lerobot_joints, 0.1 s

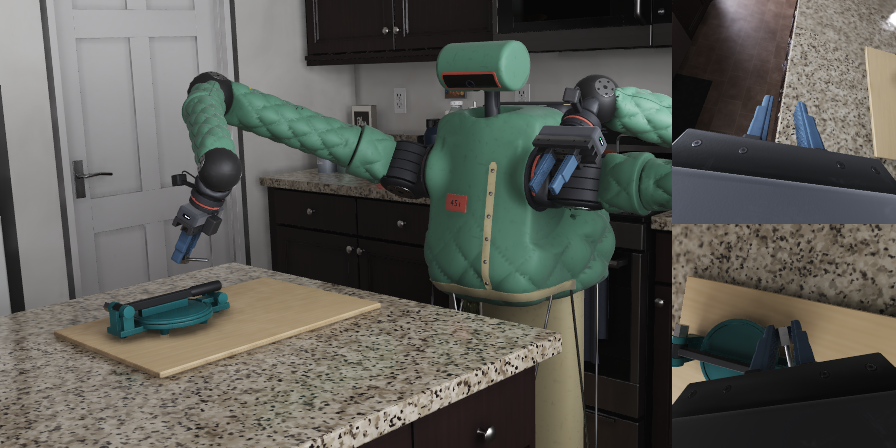R joints 124 41 -125 106 -93 91 128, 793 -303 1040, 17 -47 -86, -94 -33 0, 20. L joints 105 89 -75 137 -103 74 46, 589 426 1203, 76 -7 -64, -9 -100 0, 29. Torso joints 586. Base. Camera 1943 1150 1427, -74 -65 -18, -66 75 -4
{"right_j1.pos": 123.6, "right_j2.pos": 41.3, "right_j3.pos": -124.8, "right_j4.pos": 106.1, "right_j5.pos": -93.4, "right_j6.pos": 91.3, "right_j7.pos": 128.0, "right_grip.pos": 18, "left_j1.pos": 105.1, "left_j2.pos": 89.4, "left_j3.pos": -74.7, "left_j4.pos": 137.1, "left_j5.pos": -102.5, "left_j6.pos": 73.8, "left_j7.pos": 45.5, "left_grip.pos": 26, "t1.pos": 585.6, "forward.pos": 0.0, "left.pos": 0.0, "turn_left.pos": 0.0}

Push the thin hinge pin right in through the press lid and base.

{"right_j1.pos": 123.8, "right_j2.pos": 41.4, "right_j3.pos": -126.1, "right_j4.pos": 105.3, "right_j5.pos": -90.4, "right_j6.pos": 94.2, "right_j7.pos": 135.5, "right_grip.pos": 0, "left_j1.pos": 105.1, "left_j2.pos": 89.5, "left_j3.pos": -74.8, "left_j4.pos": 137.2, "left_j5.pos": -102.6, "left_j6.pos": 73.7, "left_j7.pos": 45.5, "left_grip.pos": 26, "t1.pos": 586.3, "forward.pos": 0.0, "left.pos": 0.0, "turn_left.pos": 0.0}
